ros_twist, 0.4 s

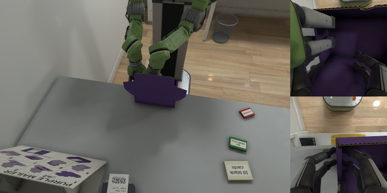R 500 -103 834, 7 9 -99, -2 100 9, 7, tips 19 -12 144, 18 10 143, -18 10 143, -18 -12 144. L 563 -48 870, 11 -21 -97, 0 98 -21, 85, tips 18 48 146, 18 -53 145, -18 -48 146, -18 48 147. Base. Camera 1117 86 1643, -55 -14 -82, -20 98 -3

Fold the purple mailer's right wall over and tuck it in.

right_twist: {linear: {x: 0.000, y: 0.000, z: 0.000}, angular: {x: 0.00, y: 0.00, z: 0.00}}
right_gripper: {position: 0.010}
right_thumb: {thumb_x: 0.000, thumb_y: -0.006, thumb_z: 0.001}
right_index: {index_x: 0.000, index_y: 0.008, index_z: 0.004}
right_middle: {middle_x: 0.000, middle_y: 0.013, middle_z: 0.005}
right_ring: {ring_x: 0.000, ring_y: -0.011, ring_z: 0.004}
left_twist: {linear: {x: 0.001, y: 0.003, z: -0.004}, angular: {x: 0.00, y: 0.00, z: 0.00}}
left_gripper: {position: 0.071}
left_thumb: {thumb_x: 0.000, thumb_y: 0.000, thumb_z: 0.000}
left_index: {index_x: 0.000, index_y: 0.009, index_z: 0.003}
left_middle: {middle_x: 0.000, middle_y: 0.000, middle_z: 0.000}
left_ring: {ring_x: 0.000, ring_y: 0.000, ring_z: 0.000}
cmd_vel: {linear: {x: 0.000, y: 0.000}, angular: {z: 0.000}}
